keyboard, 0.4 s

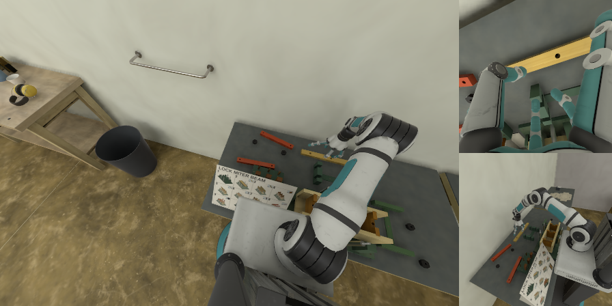R 622 846 503, 0 100 -1, -2 -1 -100, 60, tips 0 -38 147, 113 -37 129, 23 31 147, -22 31 147, -112 -37 129. Base. Camera 950, 0 86 50, 100 0 0

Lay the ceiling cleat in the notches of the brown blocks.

> d3 f49 w13 e14
